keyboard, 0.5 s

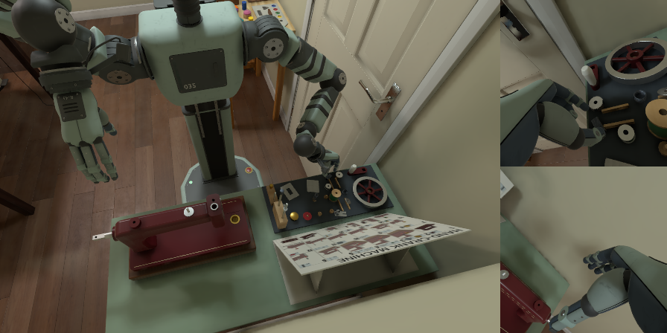R -247 370 262, 0 100 0, 24 0 -97, 81, tips 13 -10 103, 18 89 104, 3 90 105, -11 90 102. L 294 801 477, 21 94 -28, -81 1 -59, 19, tips 13 -17 104, 12 -62 105, 5 -37 62, -8 -34 55. Base. Camera 849, 0 85 53, 100 0 0

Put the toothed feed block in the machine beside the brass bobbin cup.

L> d1 f1 w1
